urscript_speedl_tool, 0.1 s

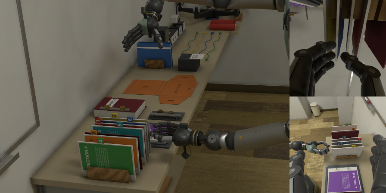R -41 545 1899, -24 48 -85, -96 1 27, 126, tips 0 -75 145, 23 74 147, 0 74 147, -23 74 147. L -8 835 1677, -91 1 41, -41 -3 -91, 9, tips 0 15 145, 23 -12 146, 0 -12 147, -23 -13 147. Base. Camera 956, -2 38 93, 100 6 0

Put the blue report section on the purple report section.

speedl(in_tool([0.000, 0.000, 0.000, 0.00, 0.00, 0.00]), a=5) # right
rq_move(0) # right
set_thumb([0.000, 0.000, 0.000]) # right
set_index([0.000, 0.000, 0.000]) # right
set_middle([0.000, 0.000, 0.000]) # right
set_ring([0.000, 0.000, 0.000]) # right
speedl(in_tool([0.000, -0.001, 0.030, 0.00, -0.02, -0.04]), a=5) # left
rq_move(237) # left
set_thumb([0.000, 0.000, 0.000]) # left
set_index([0.000, 0.000, 0.000]) # left
set_middle([0.000, 0.000, 0.000]) # left
set_ring([0.000, 0.000, 0.000]) # left
set_base([0.000, 0.000, 0.00])
